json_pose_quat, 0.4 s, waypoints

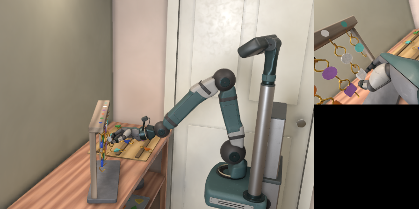R 586 182 166, 56 78 -28, 79 -61 -9, 13, tips 15 27 124, 15 67 125, 7 43 69. Base. Camera -97 1491 798, 32 -90 -30, -94 -34 3
{"arm": {"position": [0.586, 0.182, 0.166], "rotation": [0.296, -0.729, -0.331, -0.521], "gripper": 0.013, "thumb": [0.015, 0.027, 0.124], "index": [0.015, 0.067, 0.125], "middle": [0.007, 0.043, 0.069]}, "base": [0.000, 0.000, 0.000]}

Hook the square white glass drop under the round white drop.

{"arm": {"position": [0.598, 0.184, 0.157], "rotation": [0.284, -0.679, -0.344, -0.583], "gripper": 0.000, "thumb": [0.015, 0.031, 0.123], "index": [0.015, 0.062, 0.124]}}
